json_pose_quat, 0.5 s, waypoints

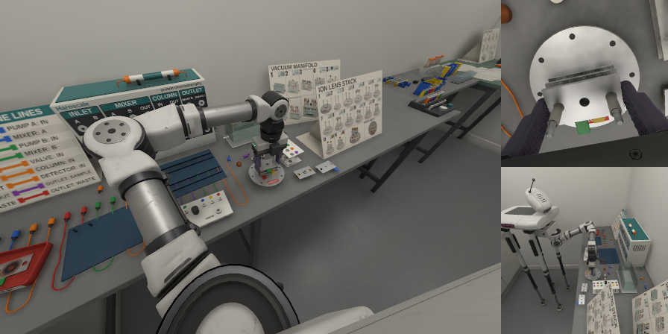R 659 -199 71, 0 1 -100, 15 -99 -1, 75. Base. Camera 248 -21 506, 67 -18 -71, -26 -96 0
{"arm": {"position": [0.659, -0.199, 0.071], "rotation": [0.003, -0.997, -0.075, -0.001], "gripper": 0.075}, "base": [0.000, 0.000, 0.000]}

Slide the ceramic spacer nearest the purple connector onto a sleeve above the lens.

{"arm": {"position": [0.659, -0.199, 0.073], "gripper": 0.089}}
